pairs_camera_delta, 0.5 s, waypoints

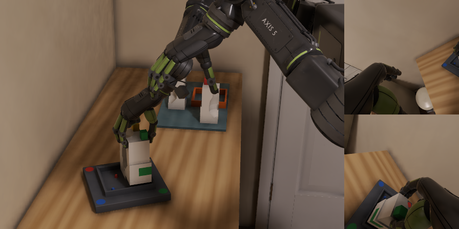R -89 66 1386, -3 88 48, -95 12 -28, 49, tips 15 15 124, 24 79 126, 7 79 125, -11 43 56, -22 42 51. L 24 -50 1061, 0 90 43, 100 -2 5, 96, tips 15 12 123, 21 -106 124, 4 -106 125, -13 -107 122, -28 -104 102. Base. Camera 823, 0 -90 -43

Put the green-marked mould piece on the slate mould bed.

R: position x=-1 y=+4 z=+4 rotation rx=+0.4 ry=-0.1 rz=+0.2 grip=-15 thumb thumb_x=+3 thumb_y=+35 thumb_z=-9 index index_x=-2 index_y=-18 index_z=-3 middle middle_x=-1 middle_y=-17 middle_z=-5 ring ring_x=+0 ring_y=-1 ring_z=+0 little little_x=+1 little_y=+0 little_z=+0 | L: position x=+0 y=+0 z=+0 | base forward=+0 left=+0 turn_left=+0.0
